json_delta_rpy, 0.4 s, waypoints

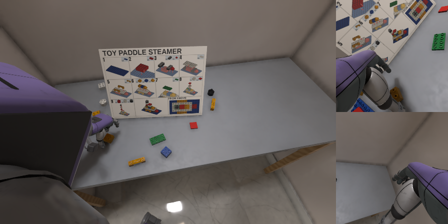R 494 -192 599, 0 0 -100, 100 0 0, 96, tips 15 -12 123, 21 106 124, 4 106 125, -13 107 122. L 253 373 59, -2 1 -100, -99 -15 2, 57, tips 15 2 124, 15 -96 125, 6 -43 74, -10 -40 66. Base. Head 30 55. Camera 127 36 614, 50 29 -82, 50 -87 0

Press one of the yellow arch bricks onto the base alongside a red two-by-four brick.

{"right": {"position": {"x": -0.9, "y": 0.1, "z": -0.1}, "rotation": {"roll": -0.1, "pitch": 0.1, "yaw": -0.1}}, "left": {"position": {"x": 41.4, "y": -91.6, "z": 0.0}, "rotation": {"roll": -0.6, "pitch": -0.8, "yaw": -26.5}, "grip": 0.60, "thumb": {"thumb_x": 0.3, "thumb_y": 0.5, "thumb_z": -0.6}, "index": {"index_x": 0.0, "index_y": -0.1, "index_z": 0.0}, "middle": {"middle_x": 0.0, "middle_y": -0.6, "middle_z": -0.5}, "ring": {"ring_x": 0.0, "ring_y": 0.0, "ring_z": -0.4}}, "base": {"forward": 0.5, "left": 0.1, "turn_left": 0.0}}
